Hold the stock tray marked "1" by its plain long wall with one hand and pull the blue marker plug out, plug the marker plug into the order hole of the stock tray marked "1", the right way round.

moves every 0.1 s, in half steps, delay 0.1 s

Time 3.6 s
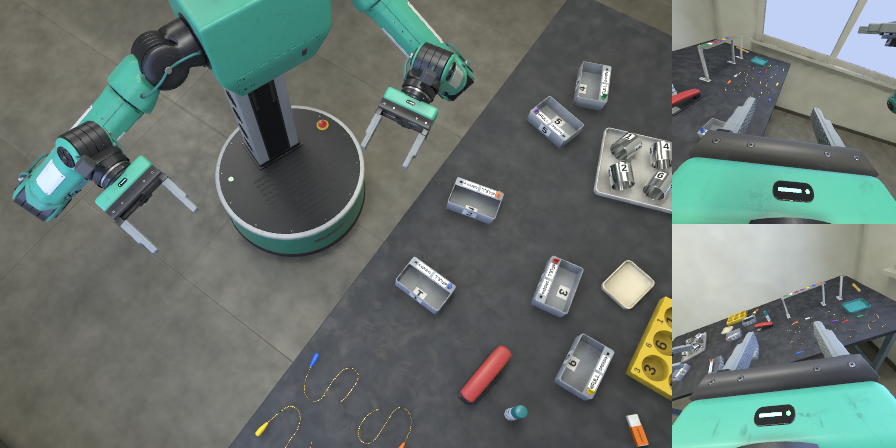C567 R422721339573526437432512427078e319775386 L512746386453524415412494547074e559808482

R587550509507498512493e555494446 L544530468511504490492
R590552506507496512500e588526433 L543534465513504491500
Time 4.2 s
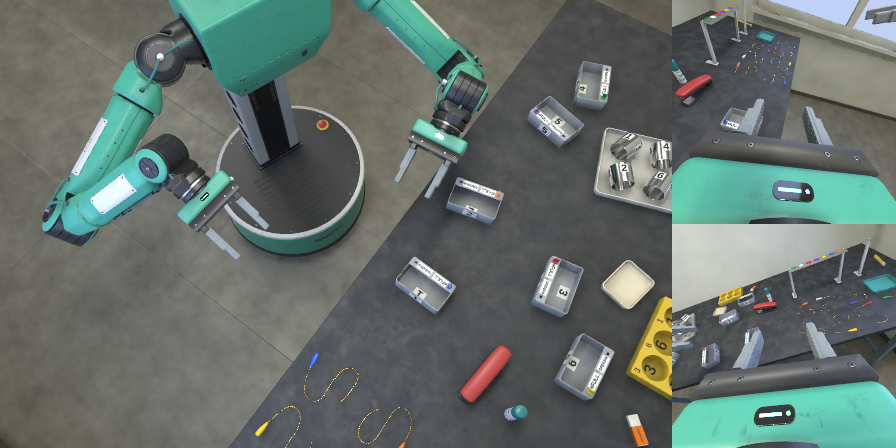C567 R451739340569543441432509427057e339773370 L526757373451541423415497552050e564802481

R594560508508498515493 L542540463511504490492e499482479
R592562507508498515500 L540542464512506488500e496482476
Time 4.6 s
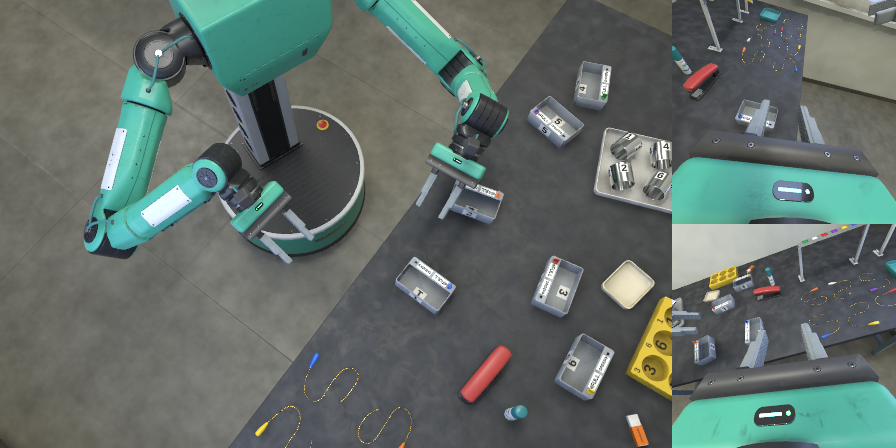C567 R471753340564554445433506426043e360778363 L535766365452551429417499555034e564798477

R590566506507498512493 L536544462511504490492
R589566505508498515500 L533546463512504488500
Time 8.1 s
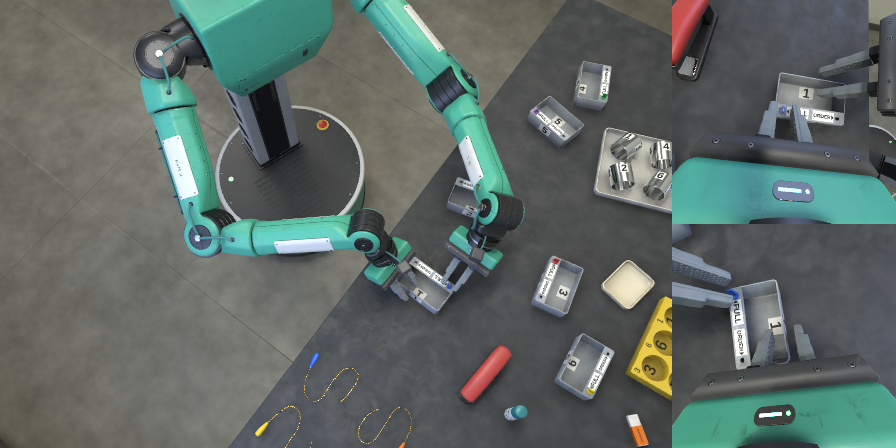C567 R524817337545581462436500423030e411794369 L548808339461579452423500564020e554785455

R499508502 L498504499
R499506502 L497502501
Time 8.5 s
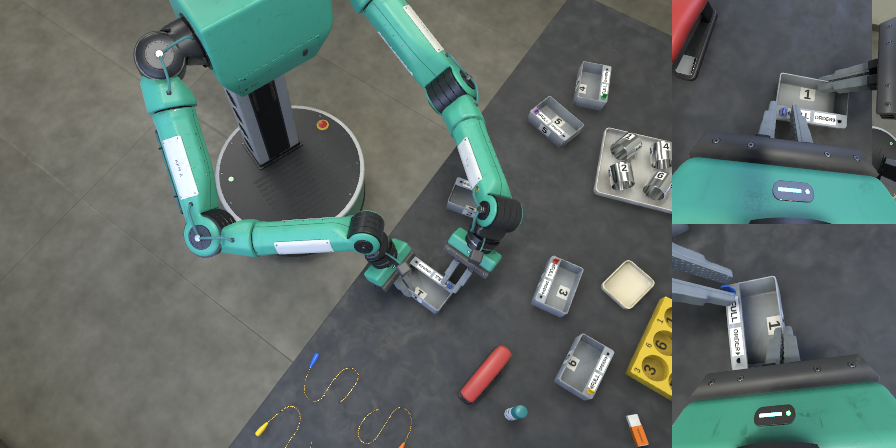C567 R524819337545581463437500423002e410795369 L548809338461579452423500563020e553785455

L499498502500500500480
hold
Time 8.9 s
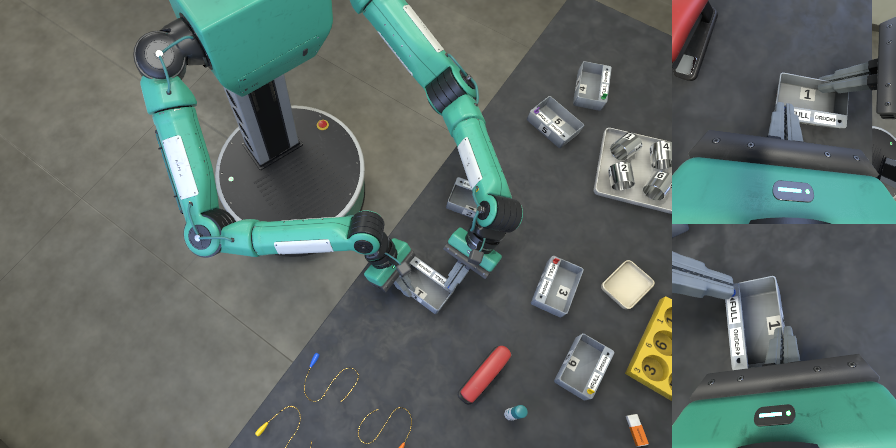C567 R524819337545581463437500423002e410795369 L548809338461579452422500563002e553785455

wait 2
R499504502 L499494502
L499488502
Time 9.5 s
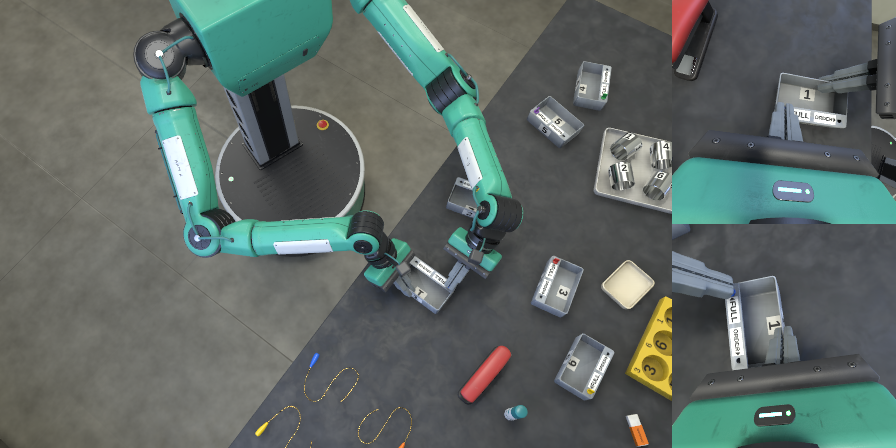C567 R525819337546580463437501422002e410795369 L548808338461579452423500563001e553785454

R497506501 L497476501
L499480502
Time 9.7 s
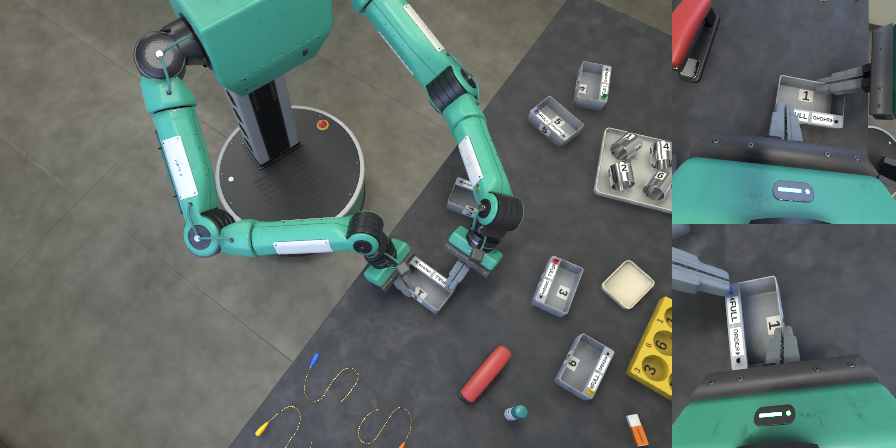C567 R524819337546581463437500423002e410795369 L548806338461579452423500563001e554784454

hold
hold
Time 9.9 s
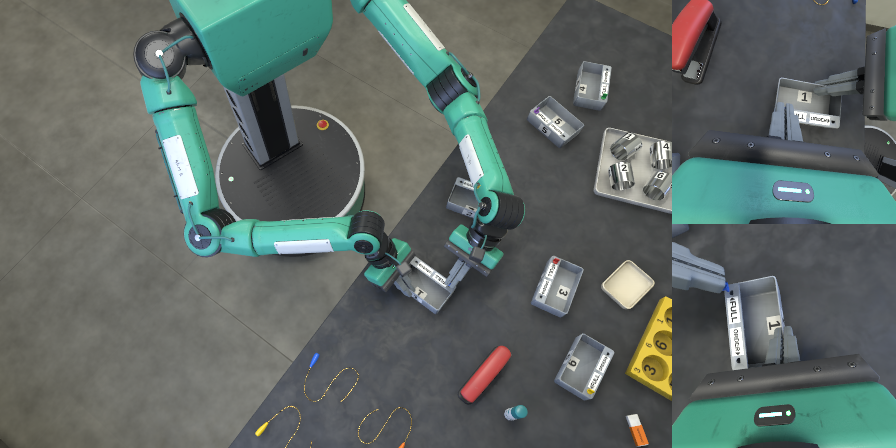C567 R524819337545581463437500423002e410795369 L548804338461579452422500563001e554783454

hold
hold
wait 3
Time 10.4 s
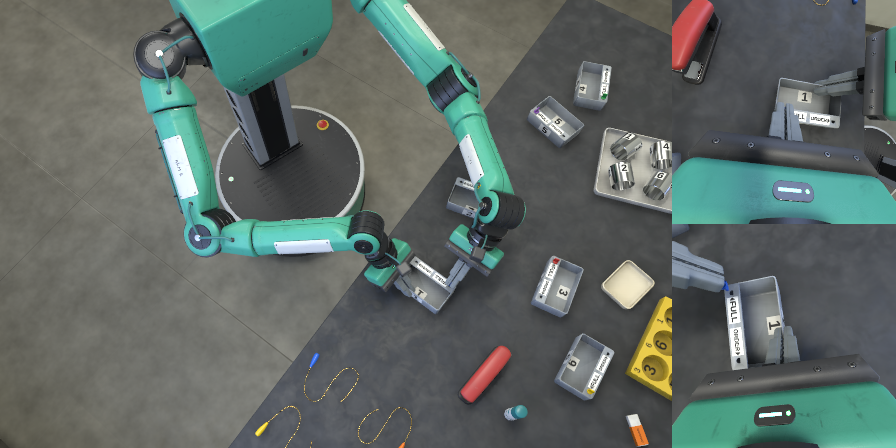C567 R524819337545581463437500423002e410795369 L548804338461579452422500563001e554783454

L484496515
R499502502 L466494528
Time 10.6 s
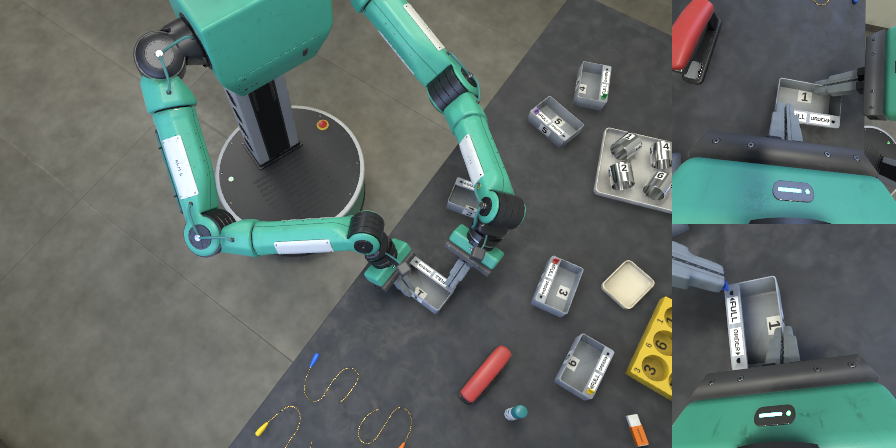C567 R524819337545581463437500423002e410795369 L548804338461579452422500563001e554783454

L451496543
L438498550
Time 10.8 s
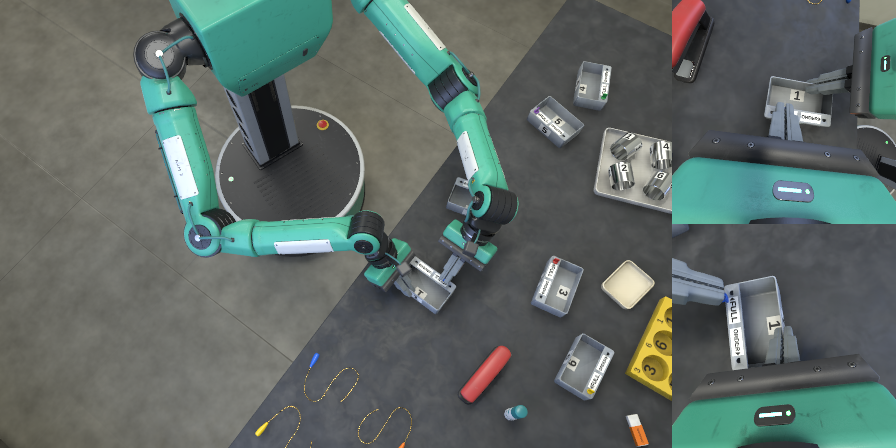C567 R524819337545581463437500423002e410795369 L544804342461579452422500563001e555786456

L437502552e504542533
L443504546e499538526
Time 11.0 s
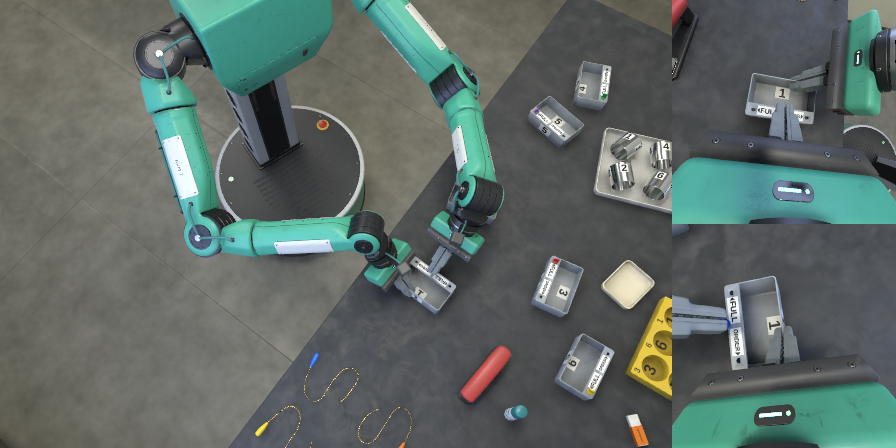C567 R524819337545581463437500423002e410795369 L537804347462579452422500563001e557790461

L459506534
L477506520
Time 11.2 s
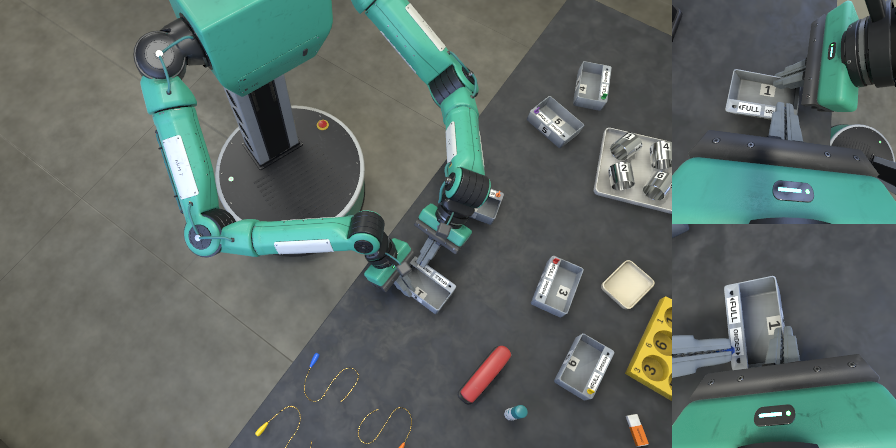C567 R524819337545581463437500423002e410795369 L531804352462579452422500563001e557794464

L491506509
L496504503
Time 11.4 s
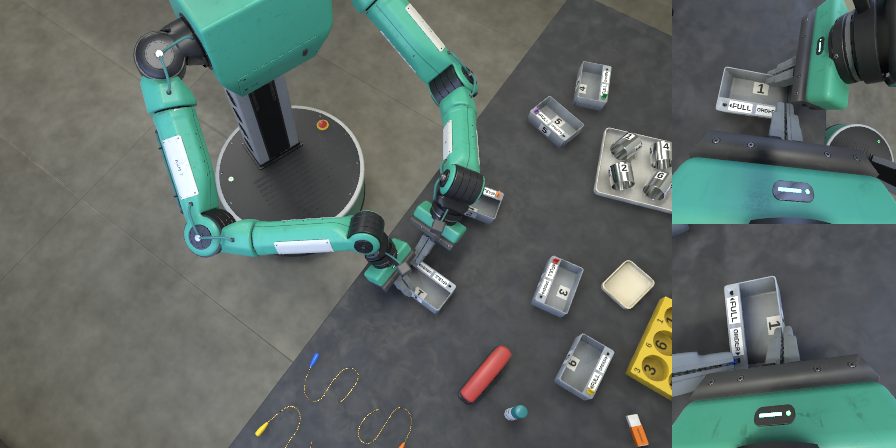C567 R524819337545581463437500423002e410795369 L530805353461579452422500563001e557796466

hold
hold
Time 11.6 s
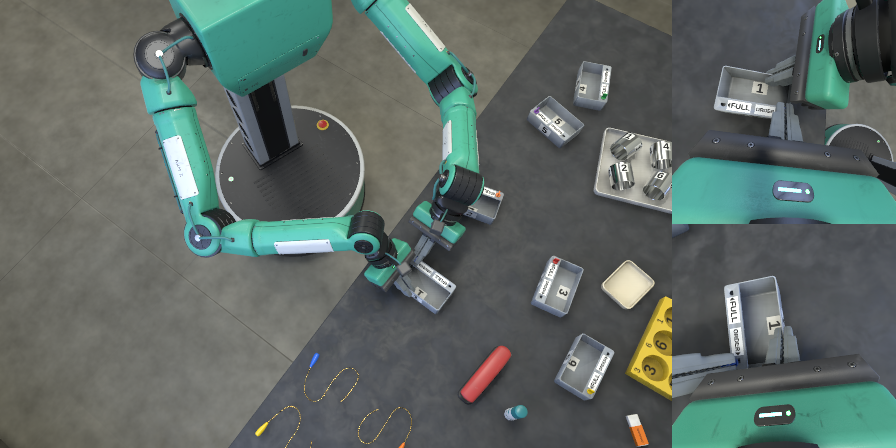C567 R524819337545581463437500423002e410795369 L530806353461579452422500563001e557796466

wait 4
L502500501
L502502501
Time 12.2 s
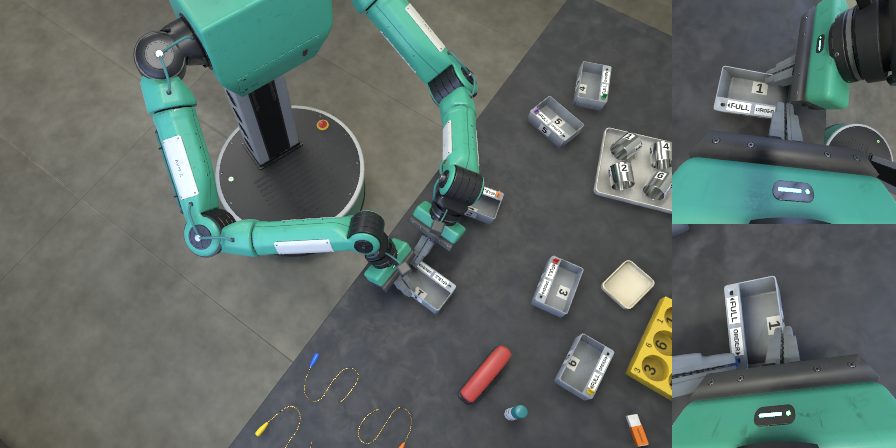C567 R524819337545581463437500423002e410795369 L530806353461579452422500563001e557796466

L501506503
L499508502
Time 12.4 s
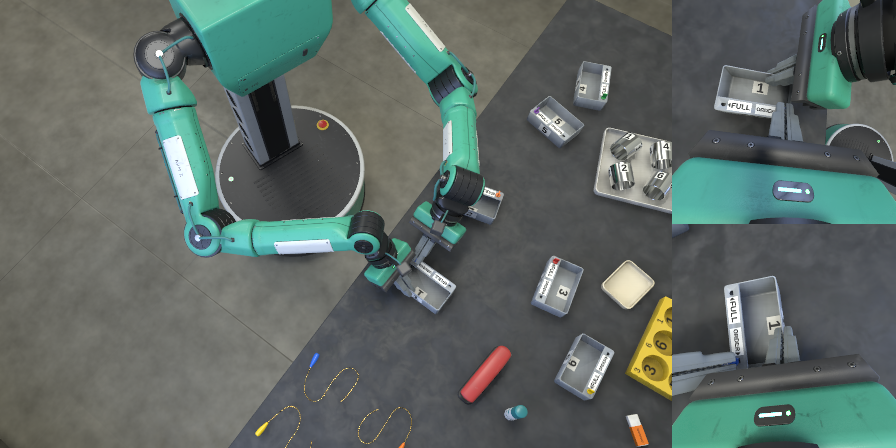C567 R524819337545581463437500423002e410795369 L530806353461579452422500563001e557796466

L499508502
L499510502
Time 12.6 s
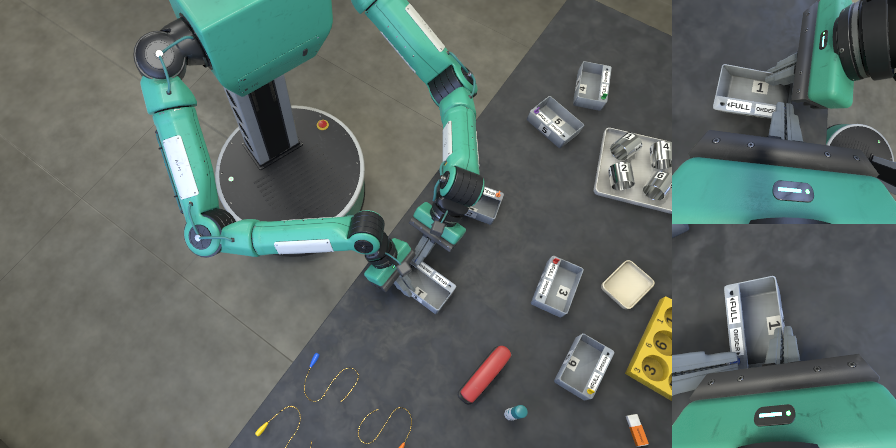C567 R524819337545581463437500423002e410795369 L530807353461579452422500563001e557797466

L499512502
L499512502
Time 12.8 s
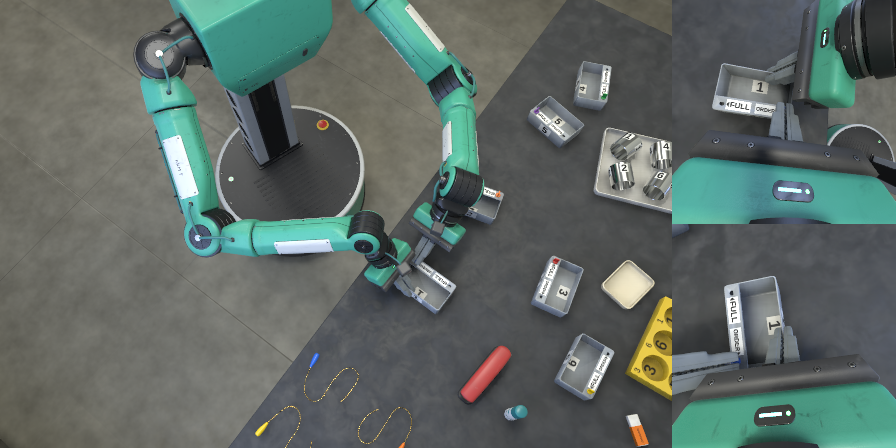C567 R524819337545581463437500423002e410795369 L530808353461579452422500563001e557797466

L499516502
L499518502
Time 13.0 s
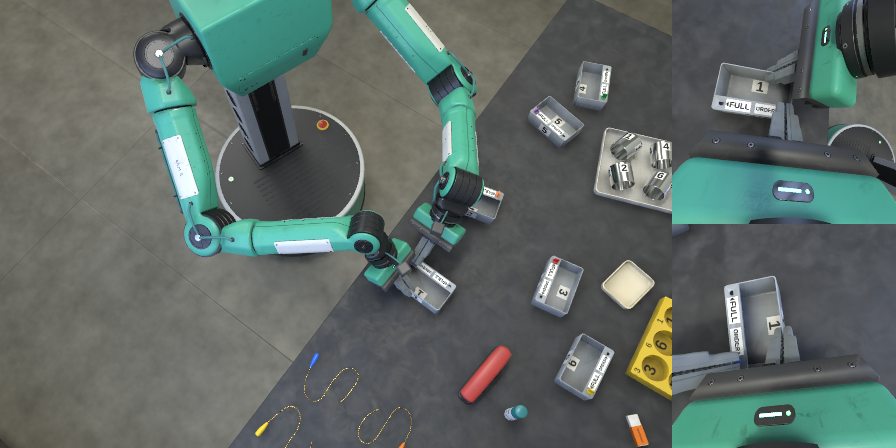C567 R524819337545581463437500423002e410795369 L530808353461578452422500563001e557797467

L499520502
R499498502 L499498502500500500500
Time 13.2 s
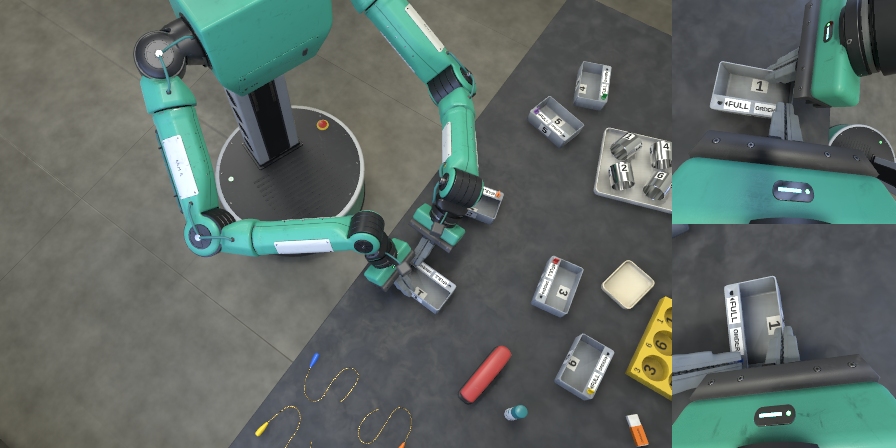C567 R524819337545581463437500423002e410795369 L530809353461578452422500563001e557798467

hold
hold
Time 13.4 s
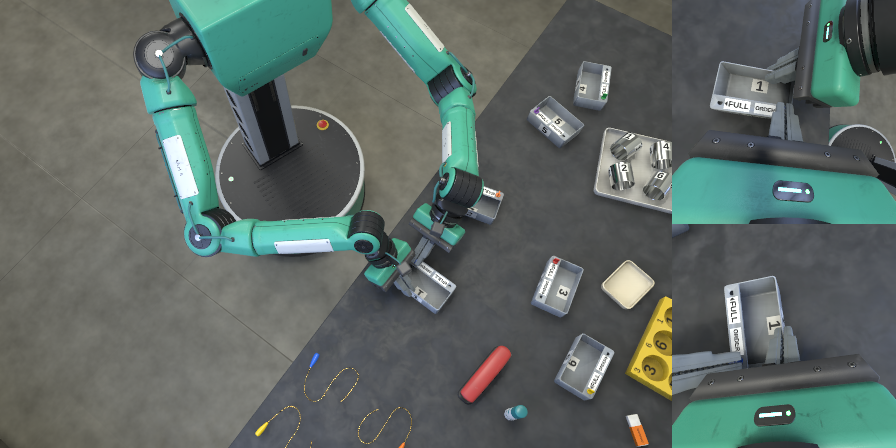C567 R525819337545581463437500423002e410795369 L530809353461578452422500563001e557798467

hold
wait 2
L499498502503500499500
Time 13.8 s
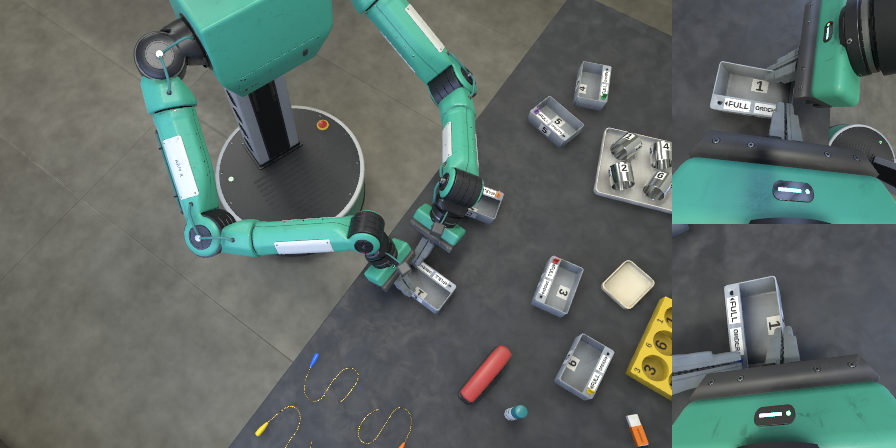C567 R525819337545581463437500423002e410795369 L530809353461578452422500563001e557798467

L499496502
L499494502500500500500
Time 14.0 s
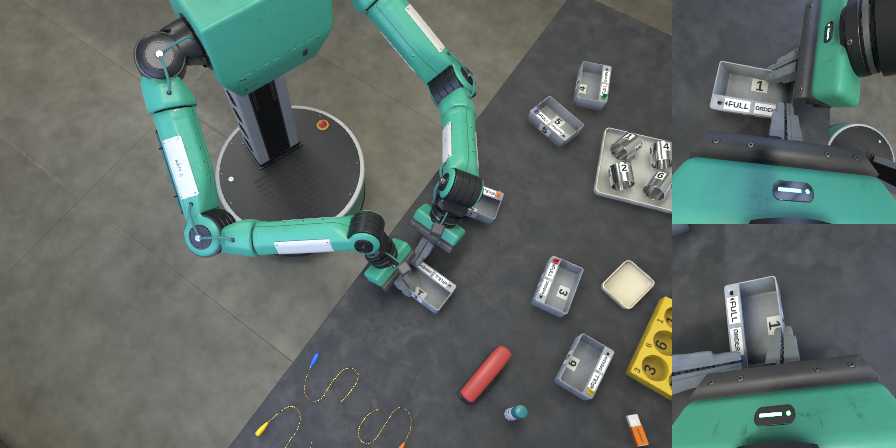C567 R525819337545581463437500423002e410795369 L530809353461579453422500563001e557798467

hold
hold
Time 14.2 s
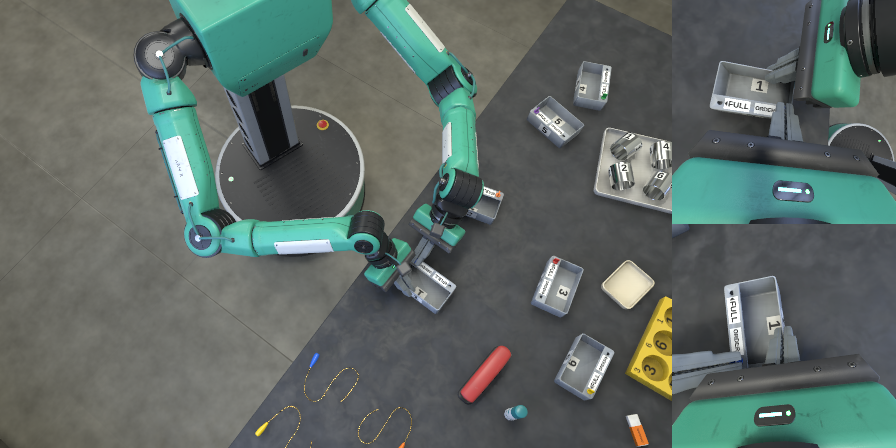C567 R525819337545581463437500423002e410795369 L530809353461579453422500563001e557797467

hold
R500500500498500499522 L499496502500500500523
hold
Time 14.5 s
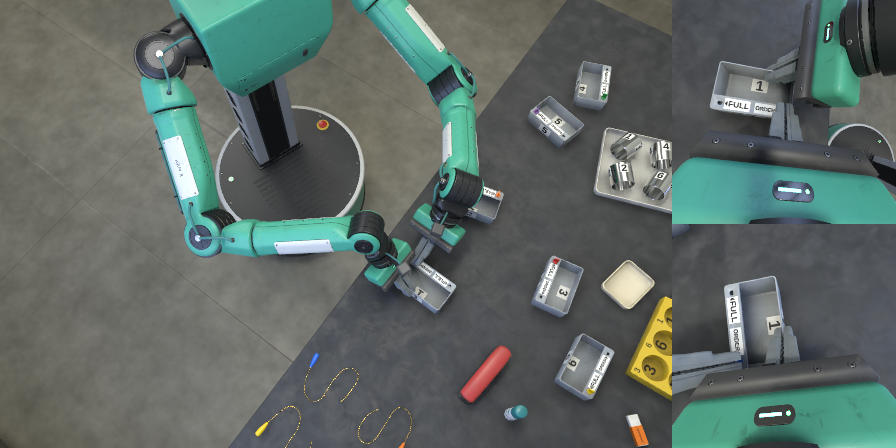C567 R525819337545581463437500423002e410795369 L530809353461579453422500563001e557797467

hold
hold
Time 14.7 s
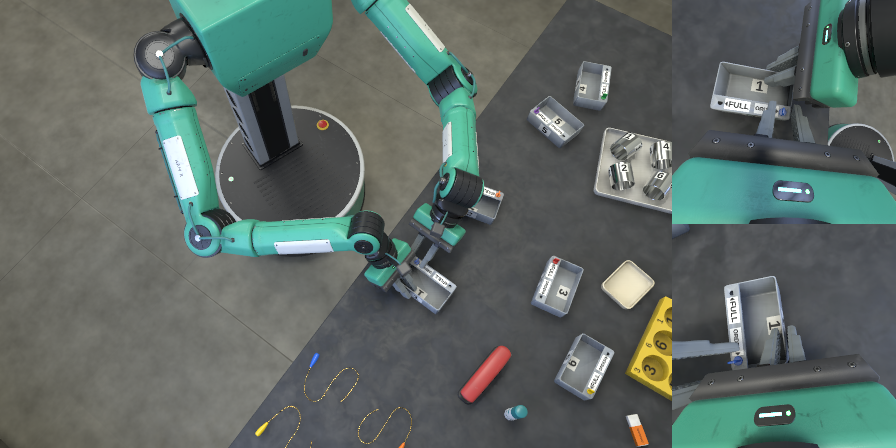C567 R525819337546581463437500423023e410795369 L530809353461579453422500563024e557797467

R496490503 L500494504
R496478505 L505482509
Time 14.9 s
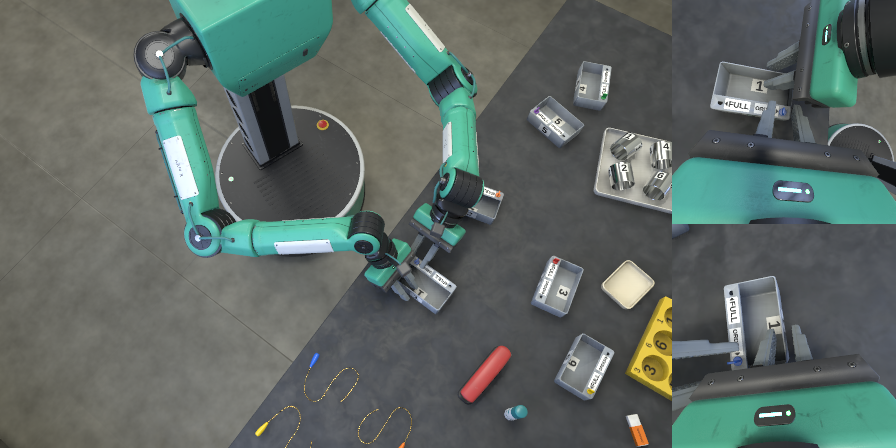C567 R525819337546581463437500423024e410795369 L530809353461579453422500563024e557797467

R489460508 L512464517
R484442515 L517446524
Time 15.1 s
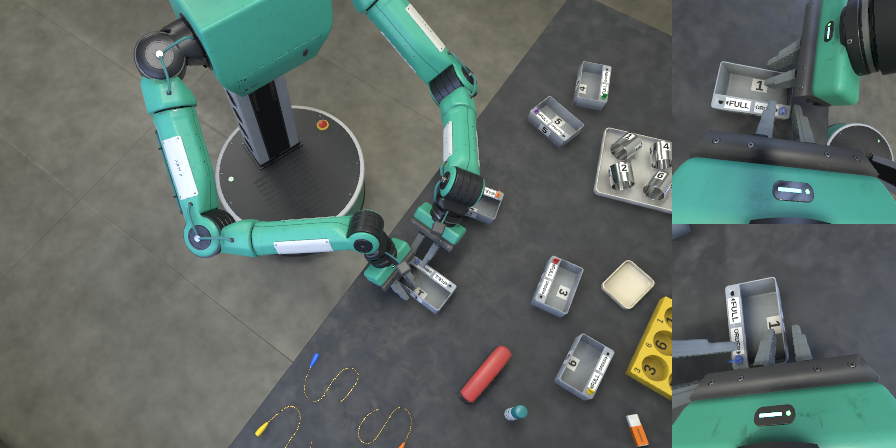C567 R524817337546581463437500423024e410794369 L530807354461579453422500563024e558797467

R474428521 L519432529
R469424527 L521424530
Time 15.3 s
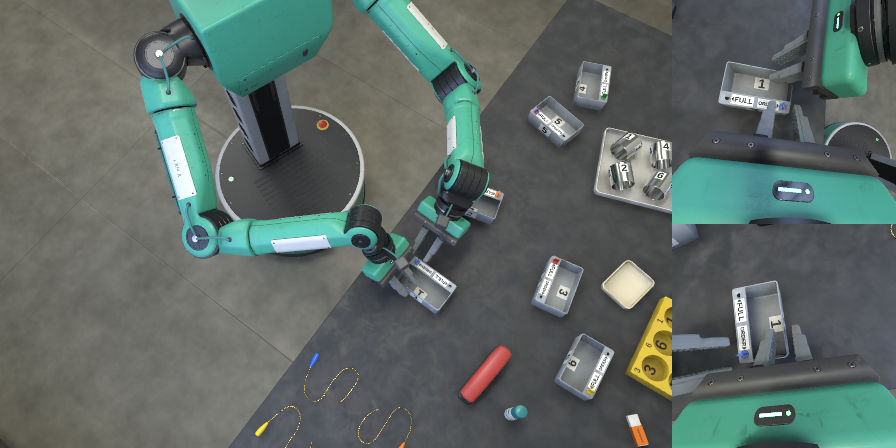C567 R523812338546581463437500423024e409792368 L532802356461579453422500563024e560795468

R470434525 L517430524
R476452517 L514448518
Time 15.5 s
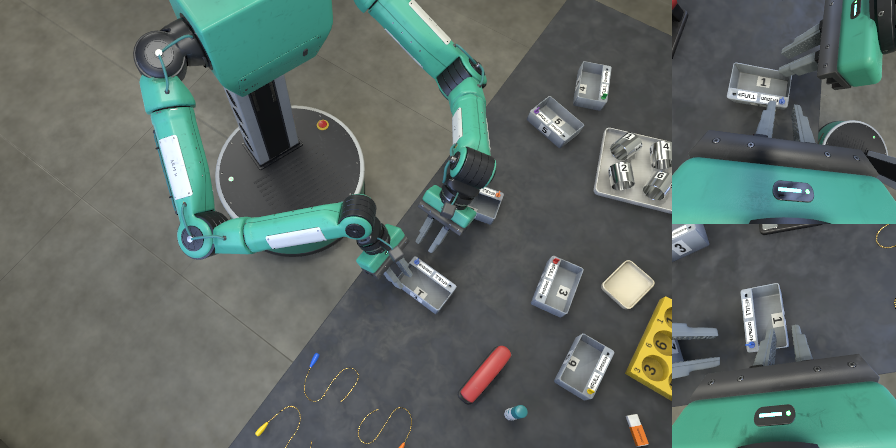C567 R520804341546581462437500423024e408790366 L535794359461579452422500563024e563792469

R486472511 L506472510
L502488505
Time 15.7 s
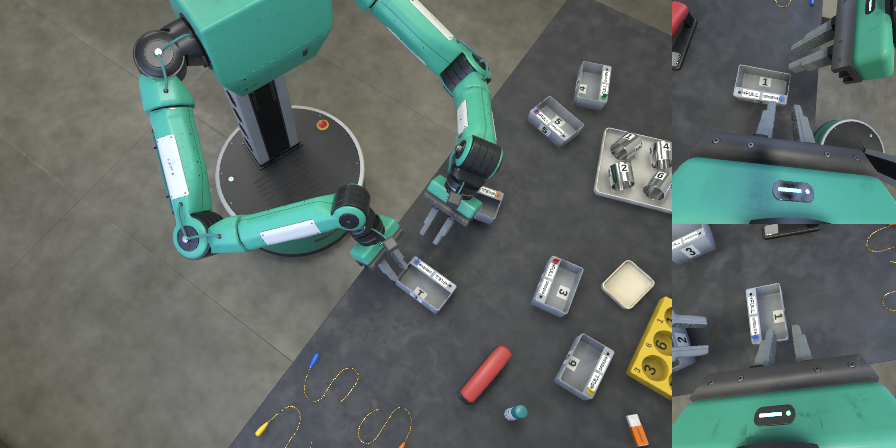C567 R517798343546581462437500423024e406788365 L536788361461579452422500563024e564789469

hold
hold
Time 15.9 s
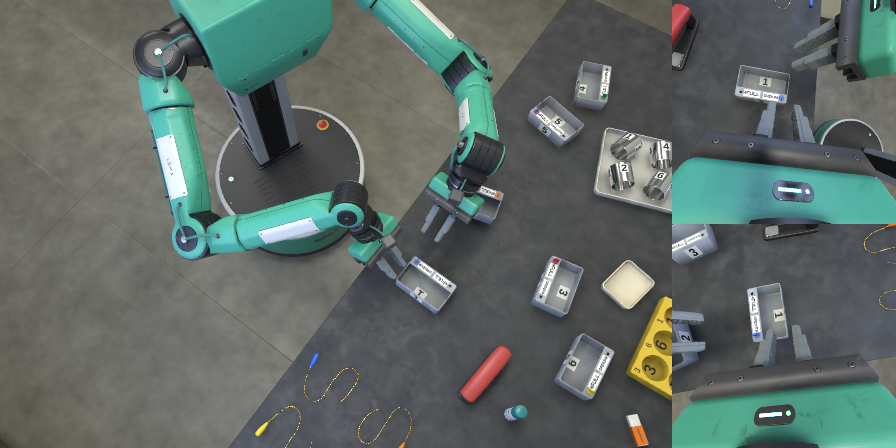C567 R517797344546581463437500423024e406788365 L537787361461579453422500563024e565788469

hold
hold
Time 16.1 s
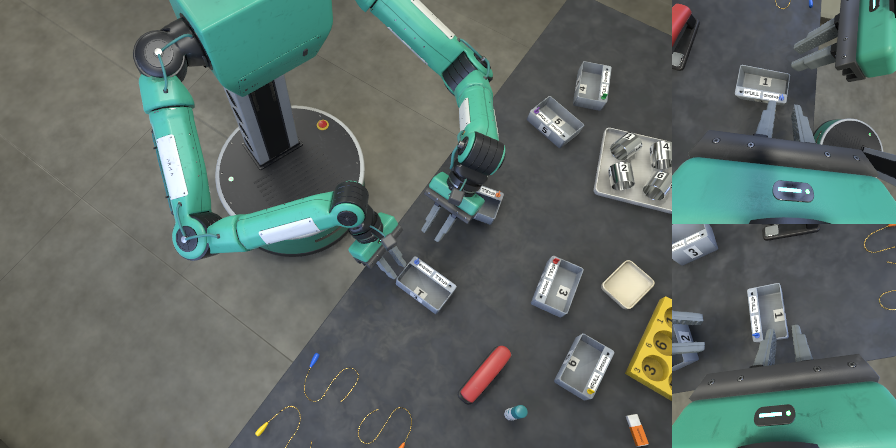C567 R517797344546581463437500423024e406788365 L537787361461579453422500563024e565788469

hold
hold
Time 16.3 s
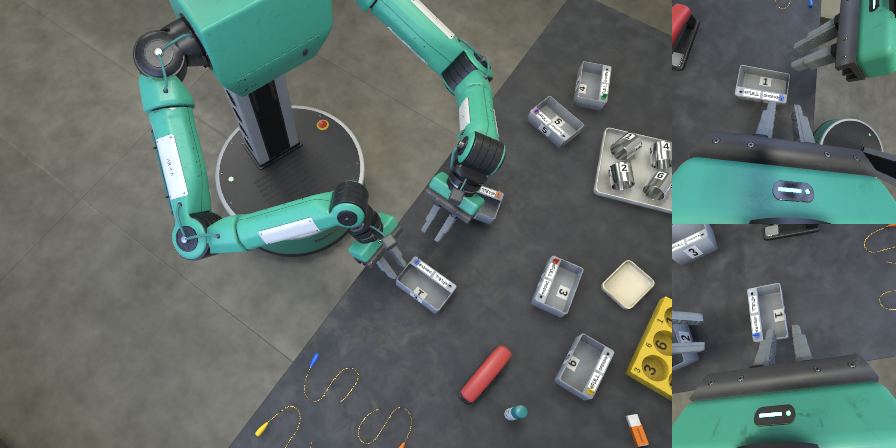C567 R517797344546581463437500423024e406788365 L537787361461579453422500563024e565788469

hold
hold
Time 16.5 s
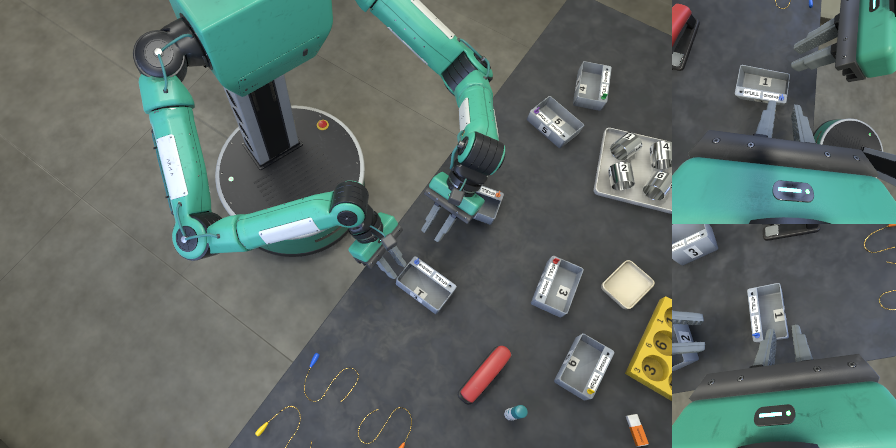C567 R517797344546581463437500423024e406788365 L537787361461579453422500563024e565788469

hold
hold
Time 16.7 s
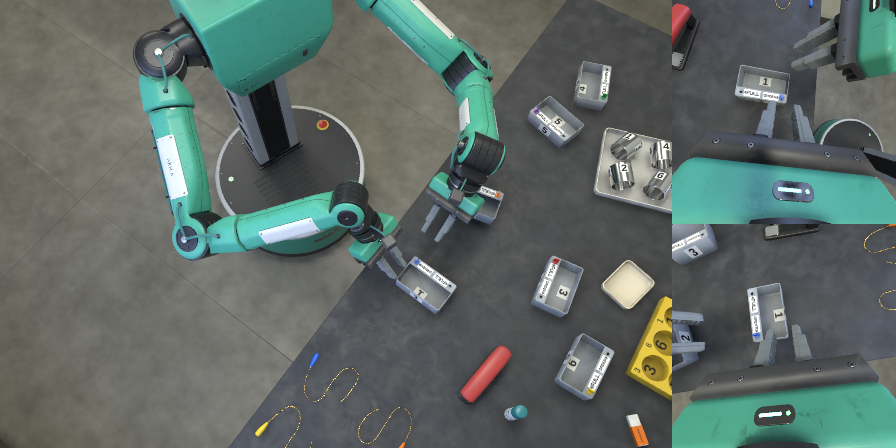C567 R517797344546581463437500423024e406788365 L537787361461579453422500563024e565788469

done
